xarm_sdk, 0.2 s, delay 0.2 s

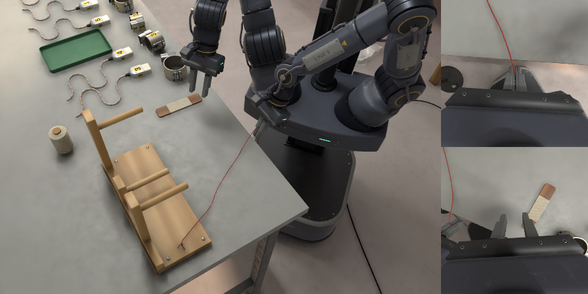R 279 -328 877, 30 -4 -95, -12 -99 0, 32. L 285 -134 777, 29 -21 -93, -61 -79 -1, 1. Camera 1002 17 1708, -55 -21 -81, -37 93 1
right.set_servo_cartesian([278.6, -328.2, 877.3, 179.9, -17.8, -7.1])
right.set_gripper_position(244)
left.set_servo_cartesian([285.3, -134.5, 776.6, -179.5, -21.0, -38.1])
left.set_gripper_position(6)

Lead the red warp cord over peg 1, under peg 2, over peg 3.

right.set_servo_cartesian([278.6, -328.4, 877.3, 179.9, -17.8, -7.2])
left.set_servo_cartesian([308.2, -132.8, 856.0, -179.9, -18.2, -42.5])
left.set_gripper_position(2)
